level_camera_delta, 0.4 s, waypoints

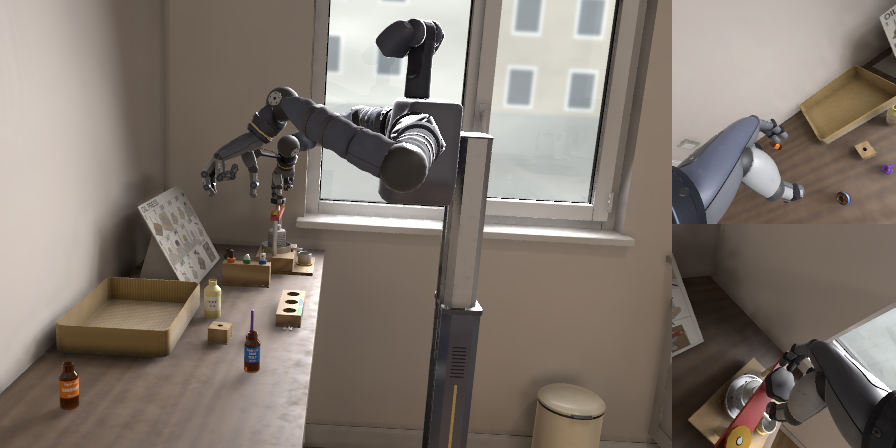R -177 441 2296, 1 100 0, -21 0 98, 57, tips 15 11 124, 23 82 125, 6 83 125, -10 41 65, -22 39 59. L -213 268 1464, 0 100 0, 100 0 2, 73, tips 15 -3 125, 24 -91 126, 7 -91 125, -10 -40 66, -22 -39 59. Base. Camera 682, 1 22 98, 100 -6 0

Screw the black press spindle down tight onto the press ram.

R501501500500397500500t500500500m500500500r500499501l500500499 L500500500500500500501t500501500i500500500m500500500r500500500l500500500 B500500500
